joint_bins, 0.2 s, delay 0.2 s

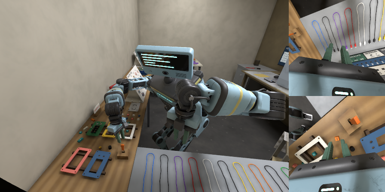R joints 135 -1 -95 62 -73 85 -56, 574 70 57, -8 13 -99, 88 48 0, 26. L joints 19 121 41 104 125 -100 53, 433 383 252, -1 0 -100, -34 94 0, 26. Torso joints 242. Base. Camera 758 634 645, -47 -75 -46, -85 53 -1

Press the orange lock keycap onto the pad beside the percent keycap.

121 132 132 129 130 122 124 60 128 128 128 128 128 128 128 60 128 128 128 128
